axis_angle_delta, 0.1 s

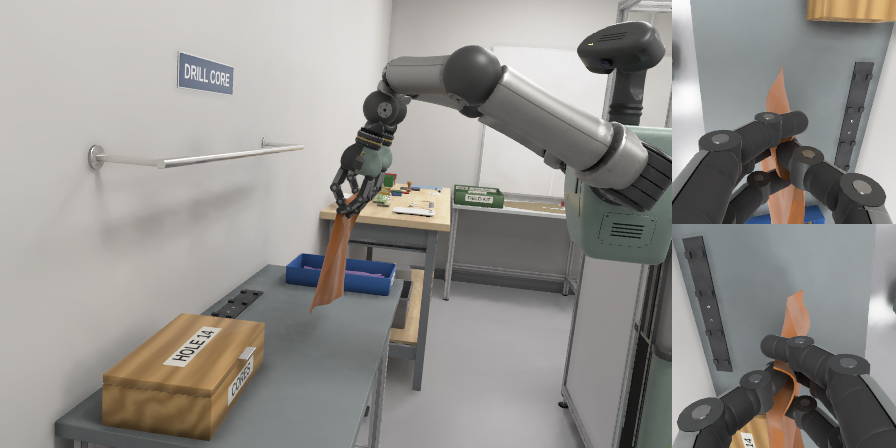R 634 -116 345, 27 1 -96, -96 -3 -27, 0, tips 0 -6 144, 23 -6 144, 0 10 149, -23 -5 144. L 627 98 342, 26 0 -97, 96 3 26, 0, tips 0 3 144, 23 7 143, 0 -12 150, -23 2 144. Base. Camera 360 1383 534, 21 -96 -17, -97 -23 7

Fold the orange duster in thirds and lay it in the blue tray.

right position: 0.0 0.0 0.0; thumb: 0.0 1.2 -0.6; index: 0.0 0.0 0.0; middle: 0.0 -1.5 -0.6; ring: 0.0 -0.1 0.0
left position: 0.0 0.0 0.0; thumb: 0.0 -1.1 -0.6; index: 0.0 0.0 0.0; middle: 0.0 1.6 -0.7; ring: 0.0 0.1 -0.1
base: 0.0 0.0 0.0
